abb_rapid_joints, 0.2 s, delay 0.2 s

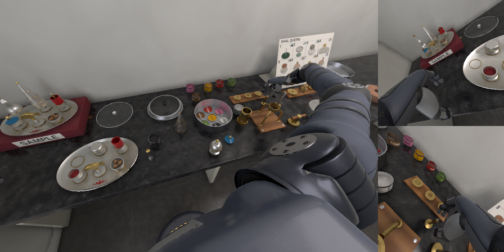R joints 30 81 -46 33 132 -52 -62, 389 -794 75, 0 0 -100, 99 -10 0, 34, tips 15 22 125, 24 71 126, 6 71 126, -10 40 66, -21 39 60. L joints 60 80 -66 110 65 -54 31, 520 392 154, 0 0 -100, -100 8 0, 70, tips 15 -4 125, 24 -89 125, 6 -89 125, -10 -40 66, -21 -39 59. Torso joints 801. Base. Head -34 52. Camera 113 -42 605, 51 -35 -79, -56 -83 0
T_ROB_R: MoveAbsJ [29.7,80.7,-45.9,33.2,132.1,-52.1,-61.8], vmax, fine, tool0;
T_ROB_R: g_MoveTo 33.8;
T_ROB_R: Set_thumb [15.2,22.1,124.6];
T_ROB_R: Set_index [24.0,71.1,125.6];
T_ROB_R: Set_middle [6.3,70.7,125.6];
T_ROB_R: Set_ring [-9.7,40.1,66.0];
T_ROB_R: Set_little [-21.5,38.7,60.0];
T_ROB_L: MoveAbsJ [59.5,80.4,-65.5,110.3,65.3,-53.5,31.0], vmax, fine, tool0;
T_ROB_L: g_MoveTo 69.9;
T_ROB_L: Set_thumb [14.8,-4.1,124.5];
T_ROB_L: Set_index [23.8,-88.8,125.4];
T_ROB_L: Set_middle [5.7,-89.3,125.4];
T_ROB_L: Set_ring [-9.7,-40.0,66.1];
T_ROB_L: Set_little [-21.4,-38.8,59.2];
Set_torso [801.0];
Set_base [0.0,0.0,0.0];
Set_head [-34.1,51.9];

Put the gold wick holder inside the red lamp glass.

T_ROB_R: MoveAbsJ [33.9,79.7,-53.2,31.3,136.1,-51.3,-64.0], vmax, fine, tool0;
T_ROB_R: g_MoveTo 21.5;
T_ROB_R: Set_thumb [15.2,30.7,123.2];
T_ROB_R: Set_index [23.5,64.9,125.1];
T_ROB_R: Set_middle [6.3,64.8,124.1];
T_ROB_R: Set_ring [-9.9,40.0,62.5];
T_ROB_R: Set_little [-20.6,39.2,56.8];
T_ROB_L: MoveAbsJ [59.6,80.4,-65.5,110.3,65.4,-53.6,30.9], vmax, fine, tool0;
T_ROB_L: g_MoveTo 70.5;
T_ROB_L: Set_thumb [14.9,-3.7,124.5];
T_ROB_L: Set_index [23.8,-89.0,125.4];
T_ROB_L: Set_middle [5.7,-89.5,125.4];
T_ROB_L: Set_ring [-9.7,-40.0,66.3];
T_ROB_L: Set_little [-20.7,-38.9,59.1];
